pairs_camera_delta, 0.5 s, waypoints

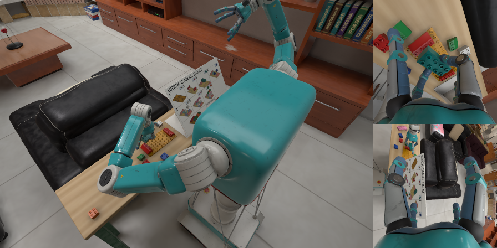R 166 -440 873, -81 53 27, -24 -71 66, 126, tips 0 -73 123, 72 0 123, 0 72 123, -72 0 123. L -196 61 986, -5 53 85, -84 -48 25, 25, tips 0 21 122, 81 0 120, 0 -17 122, -78 0 120. Base. Camera 858, -2 -67 -74

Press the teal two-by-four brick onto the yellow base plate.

R: position x=+0 y=+0 z=+0 ring ring_x=+0 ring_y=+0 ring_z=+0 | L: position x=+30 y=+8 z=+38 rotation rx=-5.8 ry=+12.7 rz=+4.4 grip=-15 thumb thumb_x=+0 thumb_y=-24 thumb_z=-15 index index_x=+3 index_y=+0 index_z=-2 middle middle_x=+0 middle_y=+33 middle_z=-23 ring ring_x=+3 ring_y=+0 ring_z=+2 | base forward=+0 left=+0 turn_left=+0.0
